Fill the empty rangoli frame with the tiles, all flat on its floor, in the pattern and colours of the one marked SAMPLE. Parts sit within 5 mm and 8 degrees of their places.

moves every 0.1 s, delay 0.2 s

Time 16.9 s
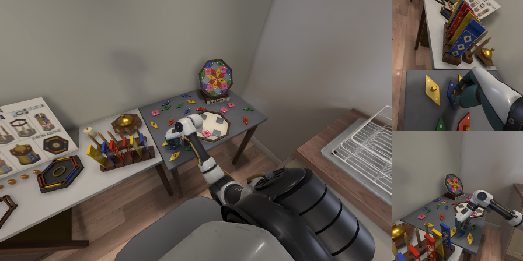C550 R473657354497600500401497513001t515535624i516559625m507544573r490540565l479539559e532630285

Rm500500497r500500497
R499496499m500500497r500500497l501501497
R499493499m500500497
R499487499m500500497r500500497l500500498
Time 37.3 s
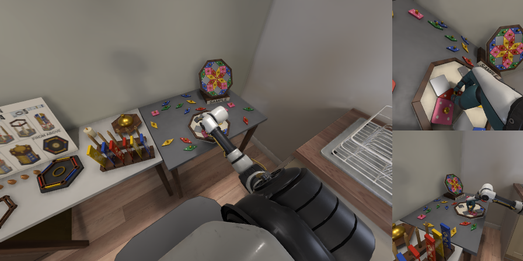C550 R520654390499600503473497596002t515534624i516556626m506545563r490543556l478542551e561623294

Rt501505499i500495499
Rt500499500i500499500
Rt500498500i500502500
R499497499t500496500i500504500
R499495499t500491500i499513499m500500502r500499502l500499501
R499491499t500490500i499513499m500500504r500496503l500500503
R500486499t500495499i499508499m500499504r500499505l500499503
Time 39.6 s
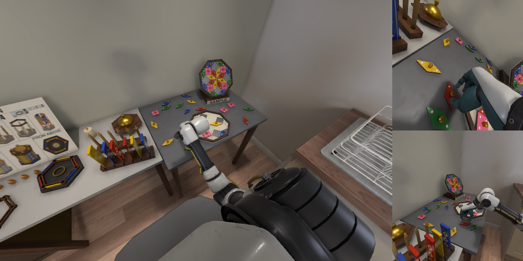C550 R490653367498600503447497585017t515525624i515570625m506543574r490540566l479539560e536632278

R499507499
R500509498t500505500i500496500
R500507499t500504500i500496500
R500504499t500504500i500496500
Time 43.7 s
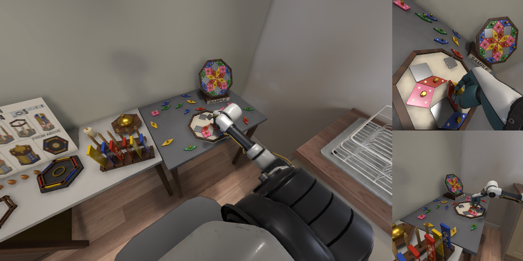C550 R535651391499600503476497597001t515536624i516559625m507545562r489543555l478542550e579614294

hold
hold
hold
Rt501506498i501494498
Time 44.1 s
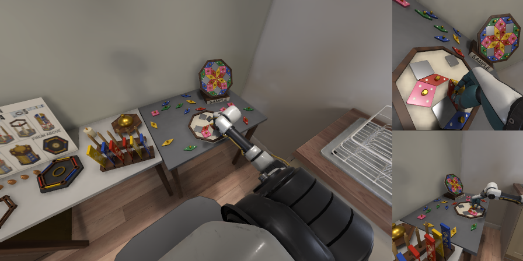C550 R535654391499600503477497597001t515536624i516559625m507545562r489543555l478542550e578615294

Rt500502499i500498499
Rt500499500i500501500
Rt500497500i500503500
R499495499t500495500i499505500
R499491499t500489500i499510500m500499505r500498503l501498504
R499485499t500491500i499507500m500499504r500498506l501497504
R501482500t500495500i500504500m500499508r500499504l500499504
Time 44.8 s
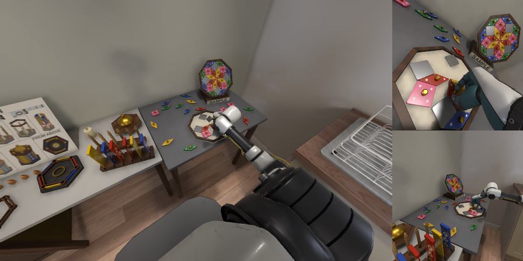C550 R535653391499600503476497597010t515530624i515565625m507545564r490542556l478541551e578614294

R507483502500502500500m499500505r500500506l500500502
R516486505500504500500m499501504l501500502
R527490509500507500500m500500502r500500504l501500502
R537492513500509500500m500500502
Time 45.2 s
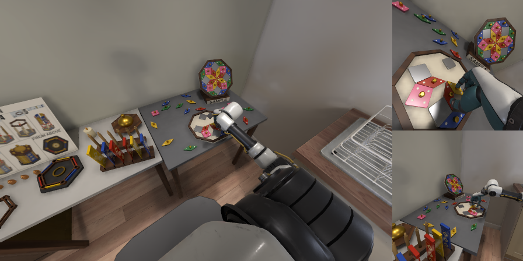C550 R538647392500600503479497598017t515524624i515570625m506544571r490540563l478540556e583610296

R544495516500510500500m500500502r500500502l500500502
R549497518500511500500m500500502
R551498519500512500500m500500502
R551498519500513500500l501500501
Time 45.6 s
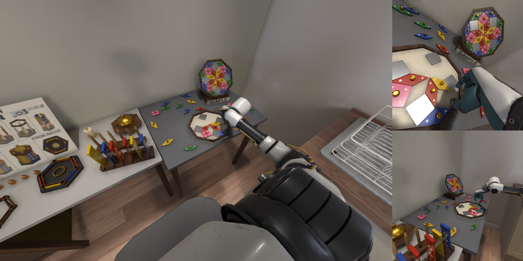C550 R552645397500600503490497599017t515524624i515570625m506544573r490541566l478540558e592599299

R550498519500513500500
R550499519501512499500
R547502517501511499500l500499501
R542507515500510499500
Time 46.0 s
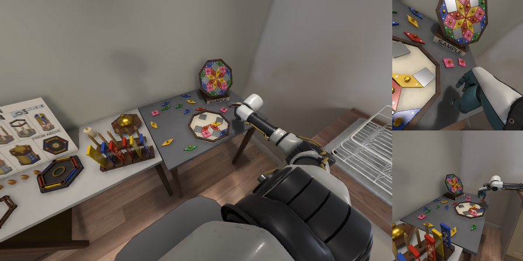C550 R573645406500600502508498600017t515524624i515570625m506543574r490541566l479540559e594593302

R532515511500508500500
R522520508500506500500
R511515503
hold
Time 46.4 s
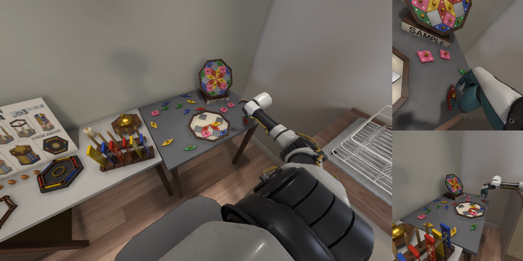C550 R589650412500600502520498598017t515524624i515570625m506543574r490541566l478539560e588596306

R499498498501500499500
hold
hold
hold
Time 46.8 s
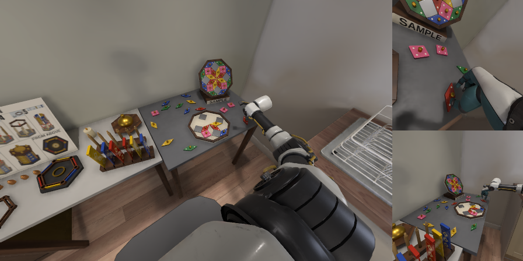C550 R591653412501600503522497597017t515524624i515570625m506543574r490541566l478539560e587597306

R500503499t500505500i500495500
R500507499
R500509499t500505500i500495500
R500506499t500504500i500495500
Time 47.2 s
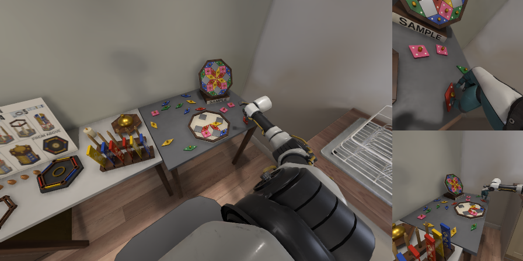C550 R591655413501600503522497598011t515529624i515566625m506544574r490541566l478539560e586598306

R499503498t500504500i500495500
Rt500504500i500495500
Rt500504500i501495500
Rt500504500i501495500
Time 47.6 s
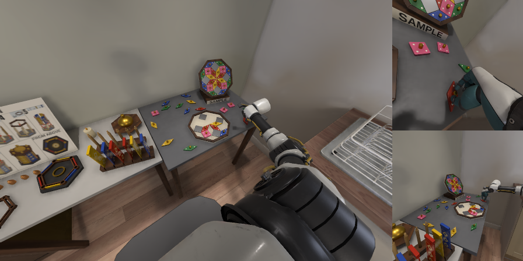C550 R591657413501600503522497597004t515533624i515561626m506544574r490541566l478539560e585600306

Rt500501500i500497500
Rt500504498i500495498m500500499r500500499l501501499
Rt501509497i501491497m500500497r500500497l501500497
Ri501492497l501500497
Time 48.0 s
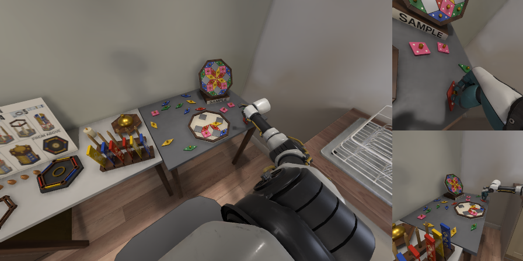C550 R591657413501600503522497597002t515534624i516558626m506544574r490541566l479539559e585599306

Rm500500497r500500497l501500497
R500496499m500500497r500500497l501501497
R499492499m500500497
R499485499m500500497r500500497l500500498
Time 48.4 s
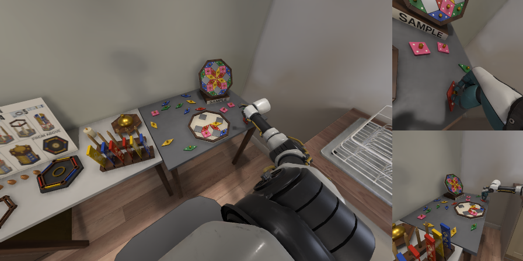C550 R591657413501600503522497597001t515535624i516557625m506544570r490540562l479539556e585599306

R499479499m500500497l500500498
R495476498500498500500m500500497r500501497l500500498
R487474497500496500500
R475477496500492500500m500500497r500501498l500501499
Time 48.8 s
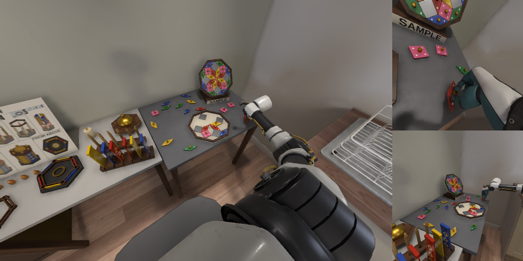C550 R590649413501600503520497598001t515535624i516557625m506544566r490541559l479540553e588596306

R463482495500489500500
R454488494500486500500m500501498r500501498l500501499
R447493494500483501500
R442496494500482501500
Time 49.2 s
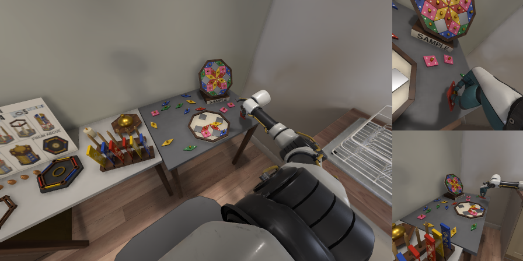C550 R577643411501600503507497600001t515535624i516557625m507544564r490542557l478541552e590594305

R441498494500482500500
R442498494500482500500
R442498494500481500500
R441498493500481500500
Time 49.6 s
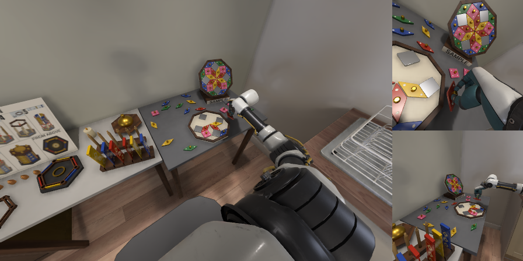C550 R555643409500600503482497598001t515535624i516557625m507545563r490542556l478541551e582602306

R442499493500482500500
R445499494500483500500
R449501495500484501500
R458504495500486501500
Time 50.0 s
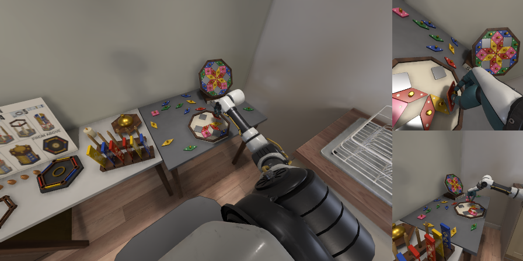C550 R529643406499600503456497590001t515535624i516557625m507545563r490542556l478541551e568610308

R468509495500489500500
R481512496500494500500
R491513498
R498509499
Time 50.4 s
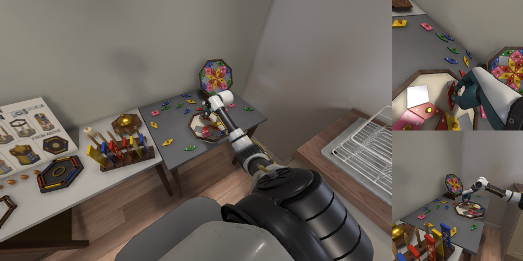C550 R518647405498600503444497583001t515535624i516557625m507545563r490542556l478541551e557613309

R500504499500500500500
hold
hold
hold
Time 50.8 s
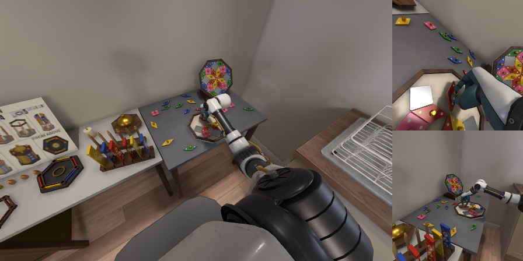C550 R518650405498600502444497583001t515535624i516557625m507545563r490542556l478541551e556614309

hold
hold
R500497499
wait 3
R500499498
R500502498500501500500
R500505498
R500507498
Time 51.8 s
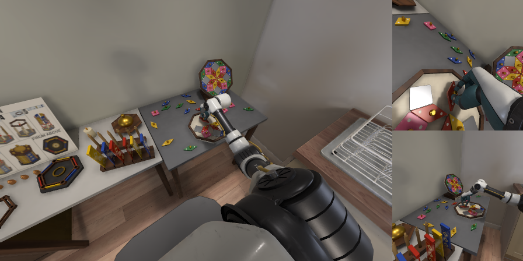C550 R518651405498600502445497583001t515535624i516557625m507545563r490542556l478541551e556614309

R500506499
R500505499
hold
hold
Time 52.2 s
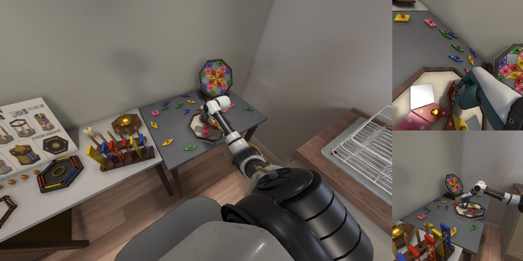C550 R518653405498600502445497583001t515535624i516557625m507545563r490542556l478541551e555615308

hold
Rt501507498i501494498r500501500l500501500
Rt500502499i500498499l500501500
R500497499t500499500i500501500r500499500l500499500
Rt500497500i500503500r500499500l500499500
R500494499t500495500i499505500
R500491499t500490500i499511500m500498503r500499502l500500503
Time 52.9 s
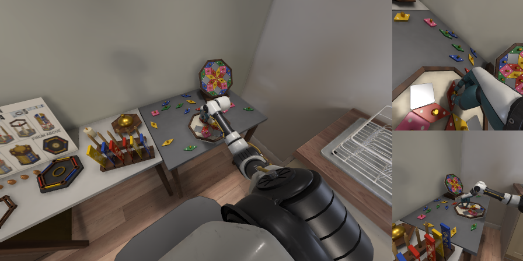C550 R518653405498600502445497583005t515532624i516560625m507545563r490542556l478541551e555615308

R500485499t500493500i499509500m500499503r500499506l501499503
R499481498m500499507r500499505l501499506
R497482493500497500500
R494487486500494500500m500500503r500500502l500499504
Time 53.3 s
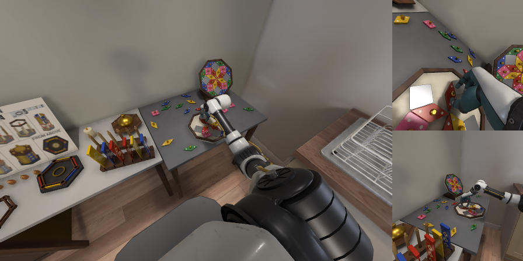C550 R518649405498600502445497583016t515525624i515569625m507544567r490540561l479540555e556614309

R491491477500490500500m500500502r500500502l500500502
R488493470500487500500m500500502
R486495464500483500500r500500502l501500501
R484497460500481500500m500500502r500500502
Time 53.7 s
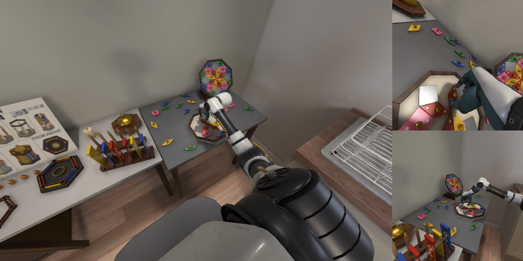C550 R515645397498600502435497576017t515524624i515570625m507543571r490540564l478539559e561615306

R483498458500481500500m499500502l500500501
R483499459500481500500
R482499459499481500500
R482499459499480500500
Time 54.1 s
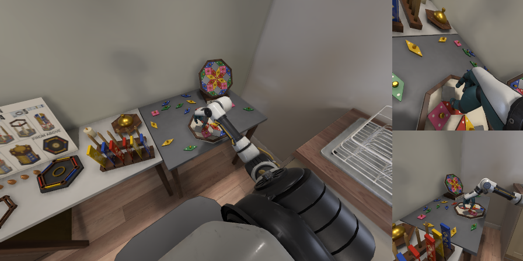C550 R508645381498600503418497557017t515524624i515570625m506543573r490540565l479539560e567617300

R482498458499480501500
R483499459500481501500
R484503462500482500500
R485508466499484500500
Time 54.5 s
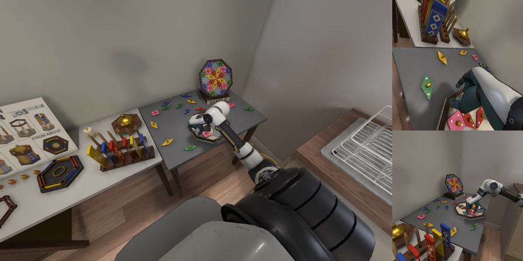C550 R501645363497600502405497529017t515524624i515570625m506543574r490540566l479539560e569619295

R488516473499488500500
R492520480499491500500
R495515490
R498505496
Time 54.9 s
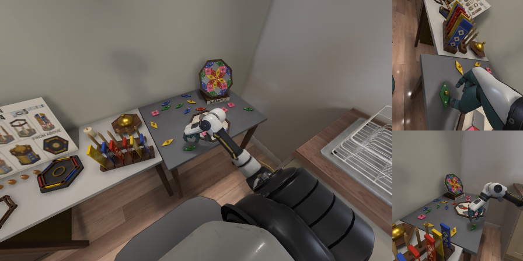C550 R497651354497600501401497515017t515524624i515570625m506543574r490540566l479539560e566623289

hold
hold
R500503499t500504500i500495500
R499507499
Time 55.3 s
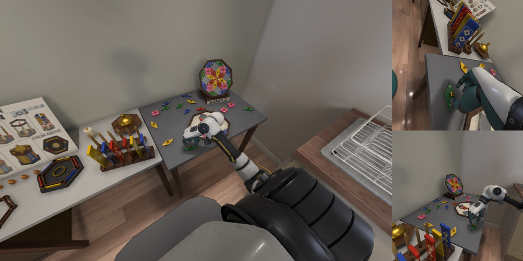C550 R497653353497600500401497514017t515524624i515570625m506543574r490540566l479539560e565624288

R499509499t500504500i500494500
R499507500t500504500i500494500
R500504499i500494500
Rt500503500i501494500
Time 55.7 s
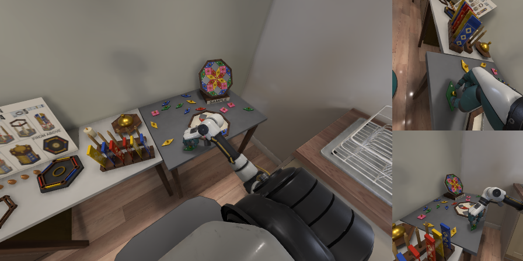C550 R497656353497600500401497514009t515529624i515564626m506543574r490540566l479539560e564625287

R499499499t500503500i501494500
Rt500504500i501494500
Rt500504500i501494500
Rt500503499i500496498l500500499
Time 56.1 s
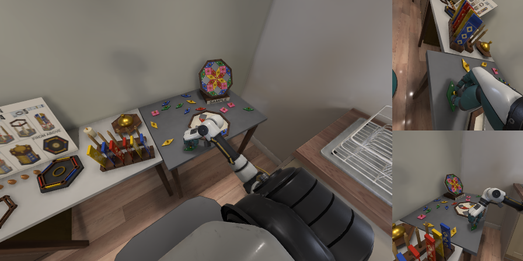C550 R497657353497600500401497514003t515532624i516557626m506543574r490540566l479539560e564625287

Rt501507497i501492496m501500498r500500498l500500498
Rt501509497i501491496m501500497r500500497l501500497
Rm500500497
Rm500500497r500500497l501501497
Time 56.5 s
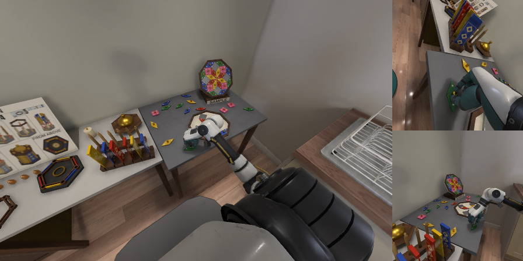C550 R497657353497600500401497514002t515533624i516556625m507543572r491540564l479539558e564625287

Rm500500497r500500497
Rm500500497l500500498
Rm500500497r499500497l500500498
hold
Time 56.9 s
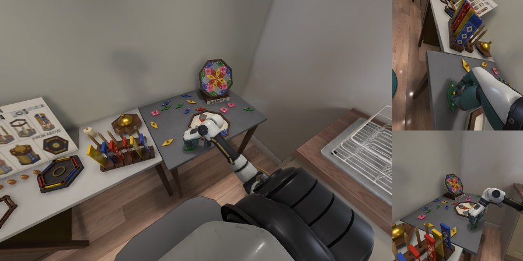C550 R497657353497600500401497514002t515533624i516556625m506543568r491540560l479540555e564625287

Rm500500497r500501497l500501498
hold
hold
R499495499m500501498r499501499l500501498
R499490499
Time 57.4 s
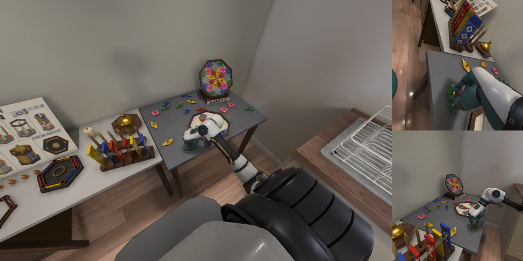C550 R497657353497600500401497514002t515533624i516556625m507544565r490541557l479541552e564625287

R500483499
R501478500r500502499
R507475503501501500500
R514476507500502500500
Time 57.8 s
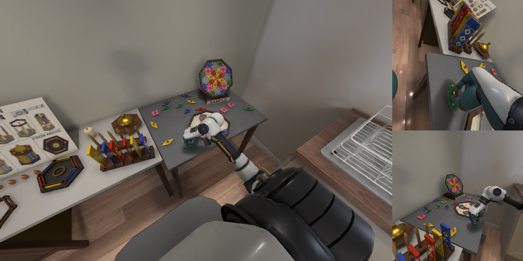C550 R497651353497600500401497514002t515533624i516556625m507545563r490542556l478542551e566623289

R525480513500504500500
R534485518500505500500
R542491522500506500500
R546495523500507500500
